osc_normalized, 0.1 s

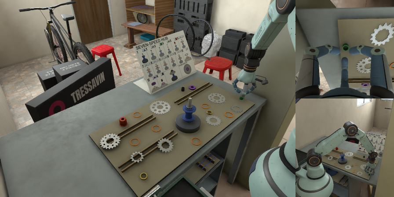R 373 -377 861, 0 0 -100, 52 86 0, 25, tips 0 -21 133, 18 10 132, -17 10 132. Base. Camera -4 570 1490, 65 -50 -58, -63 -77 -4

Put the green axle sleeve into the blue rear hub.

[-0.004, 0.006, -0.019, 0.000, 0.000, 0.000, 0.65, 0.000, 0.000, 0.000, 0.000, 0.000, 0.000, 0.000, 0.000, 0.000, 0.000, 0.000, 0.000]
